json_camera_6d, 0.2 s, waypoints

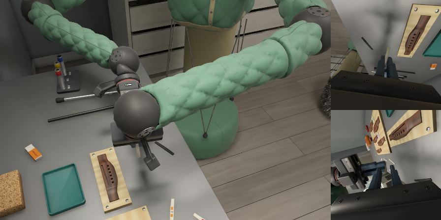R -80 54 775, 18 92 -35, -8 37 93, 24. L -72 82 752, -9 36 93, -98 13 -15, 8. Camera 690, 0 -72 -69
{"right": {"position": [-0.080, 0.054, 0.775], "rotation": [-0.980, 0.137, -0.143, -0.084, 0.368, 0.926], "gripper": 0.024}, "left": {"position": [-0.072, 0.082, 0.752], "rotation": [0.178, 0.922, -0.343, -0.980, 0.134, -0.147], "gripper": 0.008}}

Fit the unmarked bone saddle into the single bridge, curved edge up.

{"right": {"position": [-0.079, 0.054, 0.775], "rotation": [-0.980, 0.137, -0.143, -0.083, 0.371, 0.925], "gripper": 0.000}, "left": {"position": [-0.072, 0.082, 0.752], "rotation": [0.178, 0.922, -0.343, -0.980, 0.134, -0.147], "gripper": 0.000}}
